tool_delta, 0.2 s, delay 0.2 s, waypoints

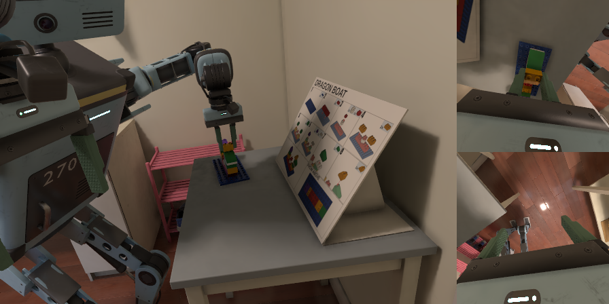R -201 142 238, 0 100 0, -32 0 -95, 110. L -48 311 794, -1 100 1, -98 0 -18, 31. Base. Camera 423, -6 39 92, 99 15 0

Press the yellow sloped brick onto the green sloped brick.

R500500501 L500500505500500500486 B500500500
